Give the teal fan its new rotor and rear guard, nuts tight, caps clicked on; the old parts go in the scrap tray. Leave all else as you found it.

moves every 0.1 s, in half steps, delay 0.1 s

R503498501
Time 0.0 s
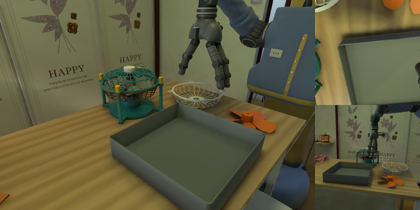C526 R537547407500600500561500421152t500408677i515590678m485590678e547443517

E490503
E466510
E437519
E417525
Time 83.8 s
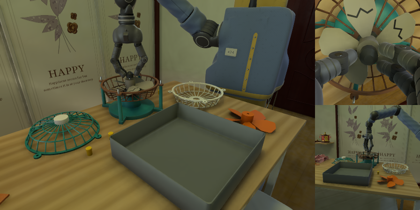C526 R472553441500600500400500504030t500473677i515525678m485526678e470439548

R502498499498592501500
R503496500498600501500e483524498
R503498500500602500500
R502496499500602500500
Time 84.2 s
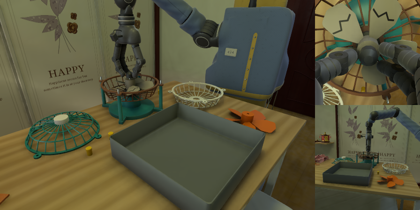C526 R472553440500600500423500564030t500473677i515526678m485526678e466444548

R500498500500602500500e483522495
R500498500501602502500
R503496500500602503500
R503496500498602501500e486522498
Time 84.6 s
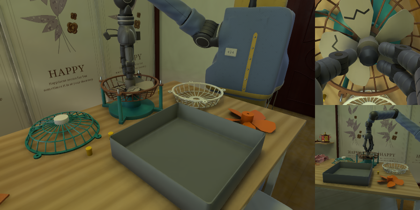C526 R472553440500600500486500599030t500473677i515526678m485526678e463448548

R501498502500602500500
R500496503500604500500e487518497
R501498502500604500500
R503496500498602501500
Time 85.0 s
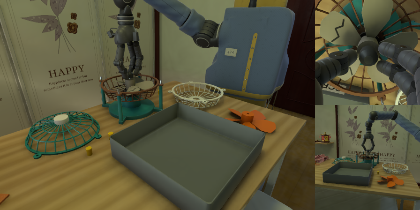C526 R471553441500600500557500582030t500473677i515526678m485526678e460452548

R501498502501602502500e489520499
R504496502500602500500
R504498502500602500500e490516500
R503498503498602501500
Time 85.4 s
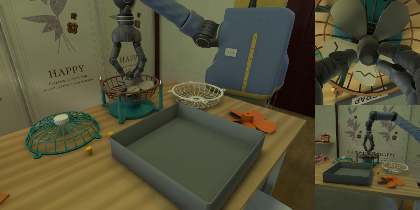C526 R471553441500600500597500523030t500473677i515526678m485526678e458455548

R503498503500600500500e494508499
R504498502500598500500e500500500
R504494499500594500500
R504496502500594500500e494510499
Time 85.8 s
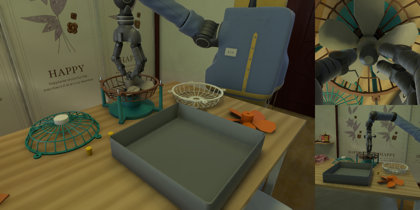C526 R472553441500600500588500453030t500473677i515526678m485526678e457456548

R503498503500594500500e506490501
R504496502500594503500e508486501
R506496501500596503500
R506498501500598500500t500506499i500496500m500495500e490516498
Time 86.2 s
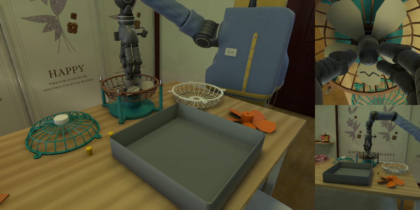C526 R472553441499600500539500408030t500473677i515526678m485526678e458455549

R503498500499598498500
R503498500500594500500t500506500i500496500m500495500e494510499
R504498499498582501500t500499500i500496500m500495500e502500499
R506494498498566501500t500499500i500499500m500499500
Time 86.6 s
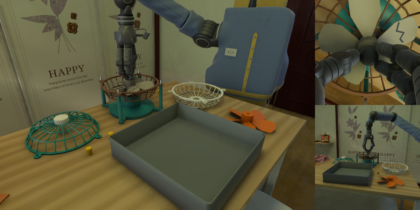C526 R472553441500600500472500404022t500477677i515522678m485521678e457457548

R504496499500538500500t500507498i500497499m500496499
Rt500514495i500493497m500492496
R503498500500502500500t500515495i500492497m500490496
R503496500498496501500t500515494i500491497m500489496
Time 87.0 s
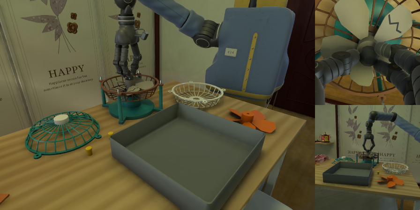C526 R472553441500600500451500413020t500478676i515519677m485520678e457457548

R503496500500476500500t500515494e501496502
R503496500500450500500
R500494500500426500500
R500494500500410500500e507490502
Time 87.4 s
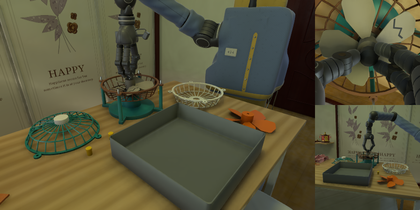C526 R472553441500600500472500404019t500478676i515519677m485520678e458456548

R500494500500402500500
R502494499500400500500e510484500
R502494499500400500500
R502494499500400500500e510484500
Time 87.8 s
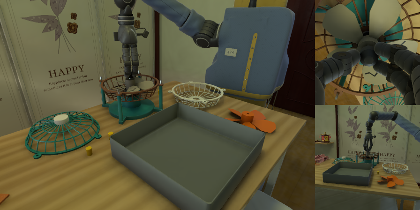C526 R472553441500600500539500408019t500478676i515519677m485520678e459453549

R502494499500400500500
R502494499500398500500
R502494499500398500500e512484498
R503494497500398500500
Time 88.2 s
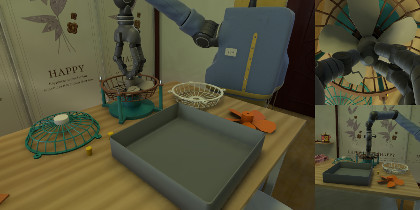C526 R471553441500600500590500457019t500478676i515519677m485520678e461450549

R503494497500398500500e515482496
R503494497500396500500
R504494499500396500500e515482496
R504494499500398500500
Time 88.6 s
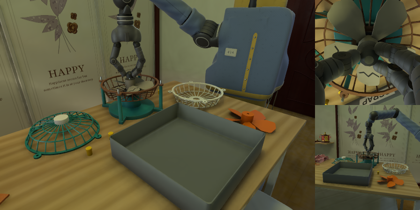C526 R471553441500600500596500529019t500478676i515519677m485520678e464446549

R504494499500398500500e516480497
R504492499500396500500
R506492501498396501500
R506494501498398501500e517480499
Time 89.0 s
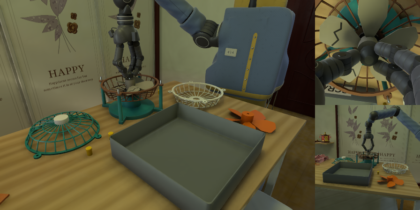C526 R471553440500600501551500586019t500478676i515519677m485520678e468441548

R506492501500398500500
R506492501500398500500
R506494501500398500500e517480496
R506492501500398500500
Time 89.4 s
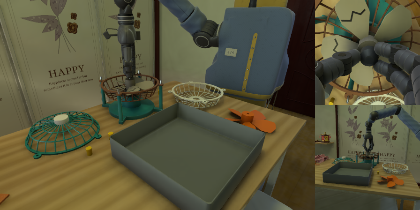C526 R472553440500600500480500598019t500478676i515519677m485520678e472437548

R506492501500396500500
R504494502500396500500e523478497
R503498503500406500500e507494499
R504496502500422500500e474528503
